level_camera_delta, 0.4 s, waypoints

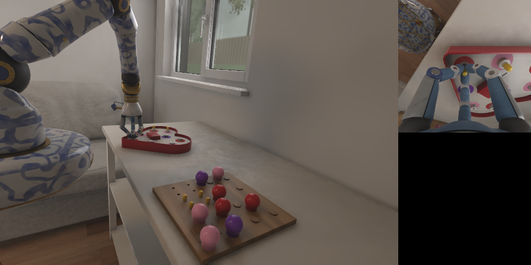R -271 297 925, 2 100 3, 74 -3 68, 5, tips 0 -10 145, 8 5 145, -10 6 145. Camera 352, 2 27 96, 100 -8 0

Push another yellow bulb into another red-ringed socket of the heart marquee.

R500498500499500500503t500515492i479487485m521488486
